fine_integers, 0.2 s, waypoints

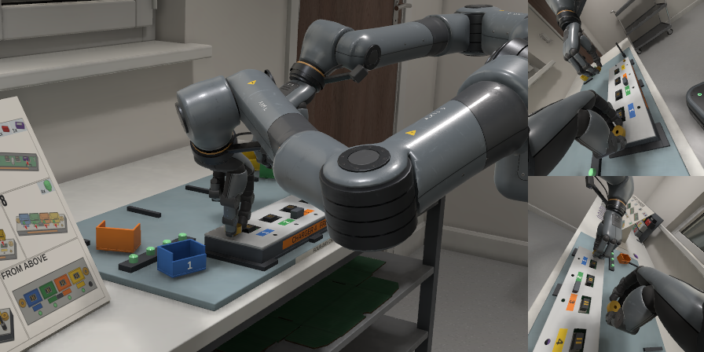R 516 -2 119, -1 1 -100, 44 90 0, 17, tips 17 30 123, 25 64 124, 6 64 124, -14 43 56. L 489 200 67, 2 -2 -100, -26 97 -3, 17, tips 17 -29 124, 25 -63 125, 6 -62 125, -14 -43 56. Base. Camera -139 1297 476, 45 -85 -26, -88 -48 4
51616,-192,11888,-7140,-30527,-73,1724,1699,3021,12331,2502,6353,12430,560,6437,12399,-1354,4266,5638,48923,20021,6697,-4052,31022,-380,1695,1682,-2920,12371,2495,-6303,12493,560,-6228,12460,-1356,-4288,5641,0,0,0

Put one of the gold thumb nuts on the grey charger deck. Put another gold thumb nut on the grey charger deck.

51182,-1443,11881,-1036,-31337,-43,313,1755,4040,12040,2504,5838,12270,560,5926,12206,-1324,4131,5761,48960,20034,6629,-4048,31022,-378,293,1821,-4256,12004,2400,-5555,12282,560,-5654,12227,-1335,-4201,5635,1,0,-1
